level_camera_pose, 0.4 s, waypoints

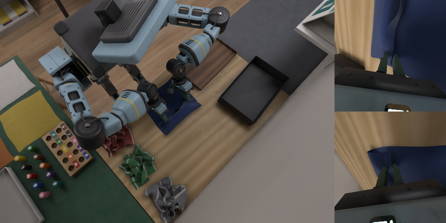R -17 975 300, 35 86 -36, -59 50 64, 15. L 106 977 417, 32 87 -37, -59 49 64, 15. Base. Camera 1004, 0 94 33, 100 0 0
R496744325535586464441550564015 L526744354532587463441549564015 B500500500

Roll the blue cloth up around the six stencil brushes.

R490735329532589468440546565015 L521736359529590467439544566015
